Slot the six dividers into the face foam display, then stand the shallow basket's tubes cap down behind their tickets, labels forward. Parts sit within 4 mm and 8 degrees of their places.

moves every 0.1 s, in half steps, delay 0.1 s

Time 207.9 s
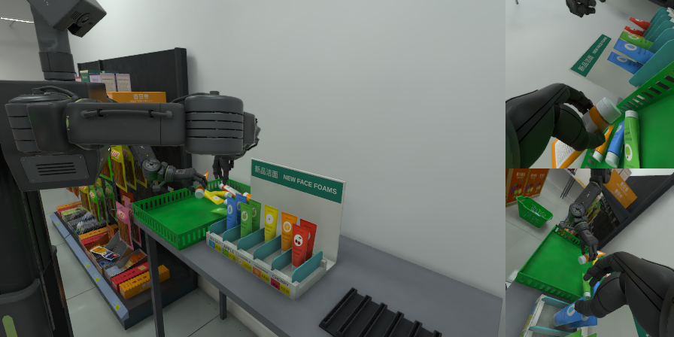C517 R475571458491599510444487582032t513517605i520562606m505561606r491534555l482533550e486519364 L449601510564572526424559526033t513484604i520439605m505438605r492465547l482465542e361535546

R451482505502454501500 L501494450527534482500
R451482505504454501500 L501494450527534482500
R452482503504456501500 L500496451527534482500
R453484504504456501500e501504540 L500496451527534482500
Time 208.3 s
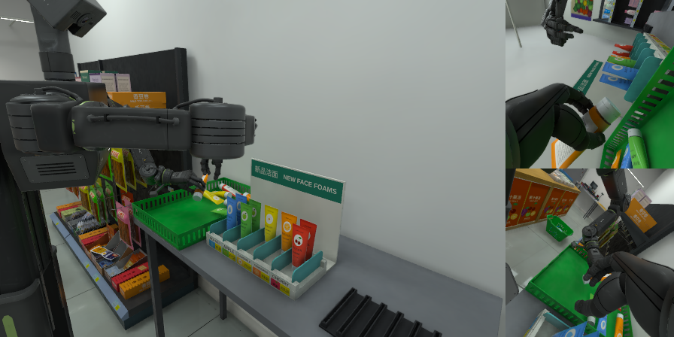C517 R467568459488599509424485563032t513517605i520562606m505561606r491534555l482533550e487521369 L449600502576560523438560550033t513484604i520439605m505438605r492465547l482465542e363537546

R453482504502456501500e501500544 L500496451527534482500
R456484504502458501500e500496546 L500494451528534481500
R462486503502464501500e500490542 L501494452530534482500
R472490502502474501500 L501494452530534482500
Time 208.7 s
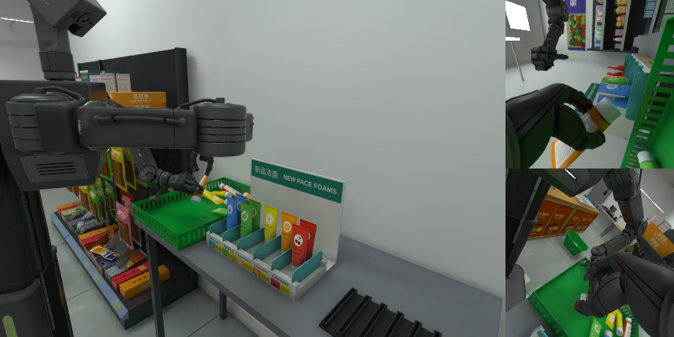C517 R460566460486599507412484544032t513517605i520562606m505561606r491534555l482533550e487521375 L450599495585550517454556569033t513484604i520439605m505438605r492465547l482465542e365539546

R484494499502484501500 L501496452529534483500
R492496497 L503494451527534482500
L503494451527534482500
L501494452527534482500
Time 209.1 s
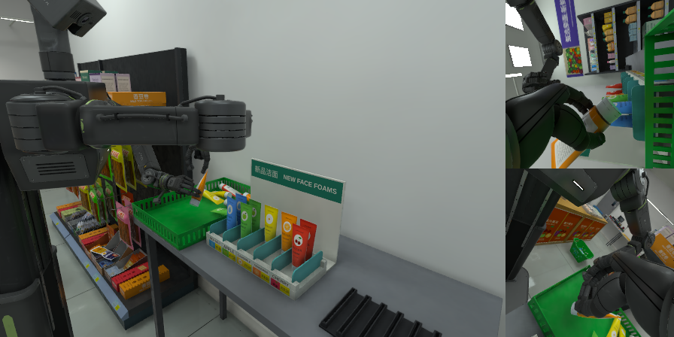C517 R458565460485599506408484535032t513517605i520562606m505561606r491534555l482533550e487520378 L451598486592538506475546585033t513484604i520439605m505438605r492465547l482465542e368540546

L501494452529534483500
L501494452529534483500
L501494452528534481500
L503494453528534481500e539496500
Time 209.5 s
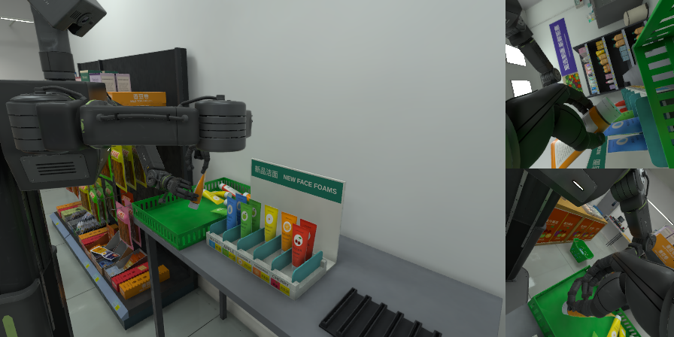C517 R458565460485599506408483535032t513517605i520562606m505561606r491534555l482533550e487520378 L451597477596527491501530595033t513484604i520439605m505438605r492465547l482465542e373541546

L503494453527534482500
L503494453529534483500
L503494453529534483500
L504494456526532484500
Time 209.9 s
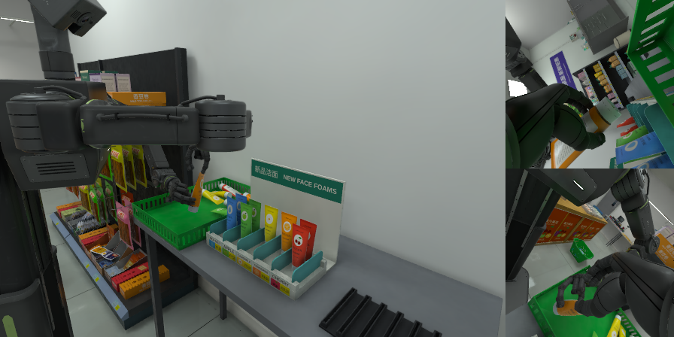C517 R458565460485599506408483535032t513517605i520562606m505561606r491534555l482533550e487520378 L452596470595520477520515597033t513484604i520439605m505438605r492465547l482465542e378540546

L503494461522528486500
L502496470517520490500
hold
hold
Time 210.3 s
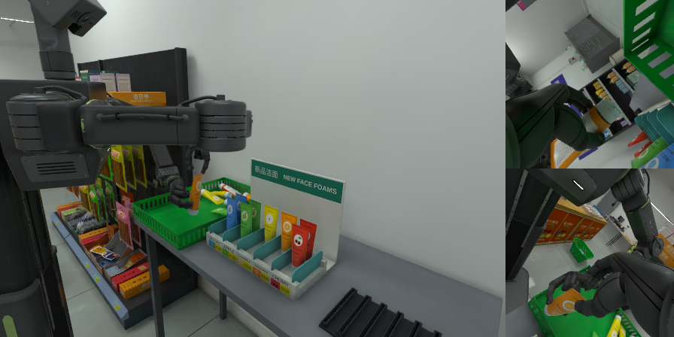C517 R458565460485599506408483535032t513517605i520562606m505561606r491534555l482533550e487520378 L453595463592516465535501594033t513484604i520439605m505438605r492465547l482465542e384539545

hold
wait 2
R502512501496500502500t500504500i500496500m500496500
R504526505493498503500t500506500i500494500m500494500
R501536506493498503500t500507500i500494500m500494500
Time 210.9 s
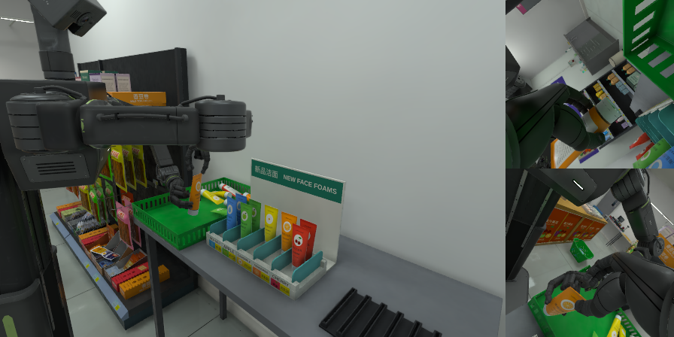C517 R458565460484599506408483536030t513518605i520561606m505561606r491534555l482533550e487520379 L453595463592516464536500593033t513484604i520439605m505438605r492465547l482465542e385539545

R498538503t500506499i500493499m500494499
R494526501499500502500t500505499i500494499m500494499
Rt500505500i500494500m500494500
Rm500495500
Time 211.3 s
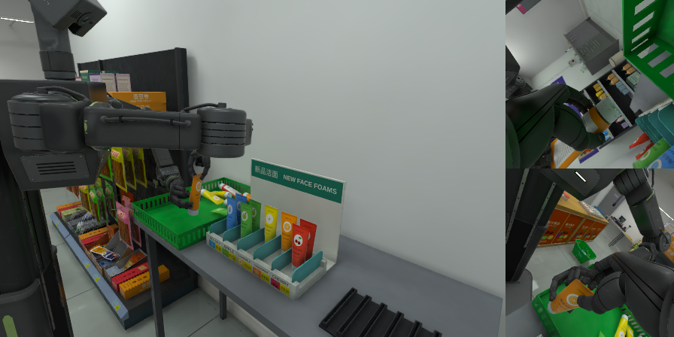C517 R458572462483598503408483535013t513526604i520552605m505552605r491534555l482533550e486524382 L453595463592516464536500593033t513484604i520439605m505438605r492465547l482465542e385539545

R499500497t500503500i499496500m500495500
R499500497t500505500i499494500m500494500
Rt500505500m500495500
Rt499500500i500495500m500500499
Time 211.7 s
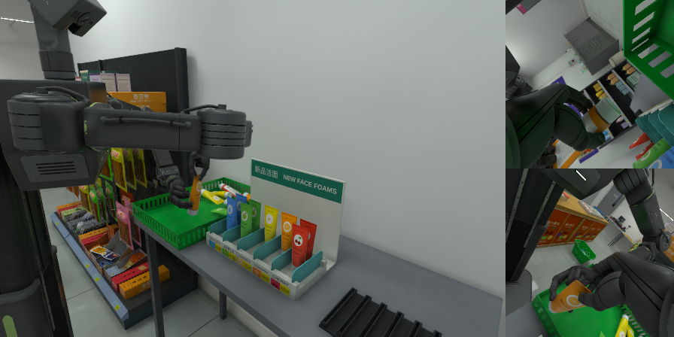C517 R458572462483598503408483535005t513530605i520547605m505547606r491534555l482533550e486524382 L453595463592516464536500593033t513484604i520439605m505438605r492465547l482465542e385539545

Rt500505498i500498499m500497498
Rt501511496i499496498m500495497r500500498l500500498
Rt502517494i498495497m499493497l501500498
Ri498494497r500500497 Lt501489498i500505499m499505499
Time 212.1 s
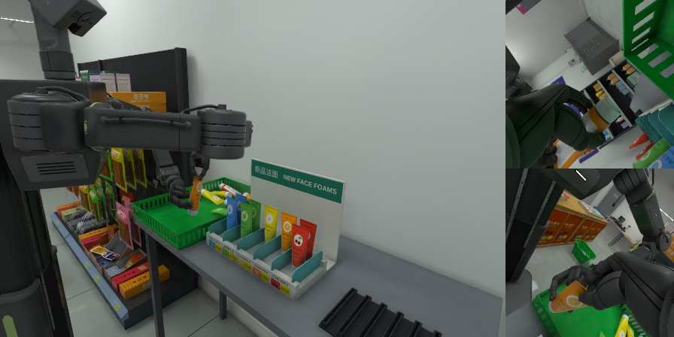C517 R458572462483598503408483535002t513530605i520545606m506545605r491534555l482533550e486524382 L453595463592516464536500593033t513484604i520439605m505438605r492465547l482465542e385539545

Ri499493497m499493497l501501498 L497498498t500499500i500501500m500501500
Rt502514495r500500498 L496498499t500501500i500499500m500499500
Rr500500498l500500498 Lt500501500i500498500m500498500
L486496503t500501500i500498500m500498500
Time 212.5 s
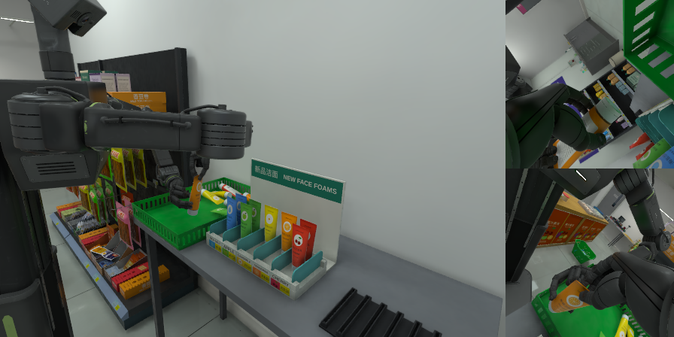C517 R458572462483598503408483535001t513531604i520545605m505545605r491534552l482534547e486524382 L452595463592516464536500593036t513486605i520438606m505437606r492465547l482465542e385539545

Rr500500498l500500498 L473494508t500502500i500497500m500497500
R499498494500502500500 L460494516497496501500t500504500i500496500m500497500r500501503l500501503
R502498490500506500500r500501498l500501498 L456494525491488506500t500502500l500501502
R509496484498516499500 L467498530483480510500r500502504l501502505
